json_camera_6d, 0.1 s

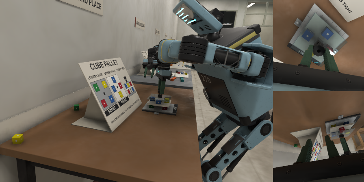R 79 -102 1289, -22 85 -48, 96 11 -24, 34. L 135 -1 1069, -7 97 23, -19 -24 95, 28. Base. Camera 352, 5 -97 -24
{"right": {"position": [0.079, -0.102, 1.289], "rotation": [0.151, 0.518, 0.842, 0.963, 0.114, -0.243], "gripper": 0.034}, "left": {"position": [0.135, -0.001, 1.069], "rotation": [-0.979, -0.026, -0.202, -0.190, -0.245, 0.951], "gripper": 0.028}, "base": [0.000, 0.000, 0.000]}

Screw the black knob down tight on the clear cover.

{"right": {"position": [0.079, -0.102, 1.289], "rotation": [0.151, 0.519, 0.842, 0.963, 0.114, -0.243], "gripper": 0.034}, "left": {"position": [0.133, -0.002, 1.071], "rotation": [-0.959, -0.129, 0.253, 0.276, -0.208, 0.939], "gripper": 0.000}, "base": [0.000, 0.000, 0.000]}
